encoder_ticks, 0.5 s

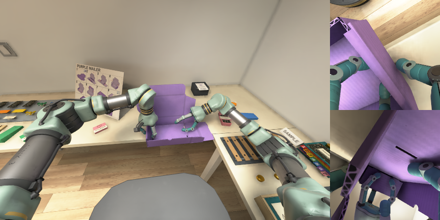R joints 50 43 -42 88 -100 89 5, 532 -150 47, 3 82 -57, -100 5 1, 74, tips 0 -45 147, 39 23 147, -38 22 146. L joints 85 16 -88 91 -131 111 127, 501 24 30, 0 0 -100, 4 100 0, 39, tips 0 27 147, 26 -15 147, -23 -14 147. Torso joints 270. Base. Head -7 40. Camera 109 -12 515, 76 -9 -65, -12 -99 0
2611,2534,1572,3046,912,3060,2104,74,0,-45,147,39,23,147,-38,22,146,3016,2226,1051,3088,557,3312,3497,39,0,27,147,26,-15,147,-23,-14,147,270,0,0,2048,1969,2504

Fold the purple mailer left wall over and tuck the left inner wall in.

2597,2531,1573,3046,910,3047,2098,92,0,-42,146,70,30,144,-39,23,146,3091,2244,1068,3096,603,3364,3463,35,0,27,146,22,-13,146,-21,-11,146,270,0,0,2048,1968,2504
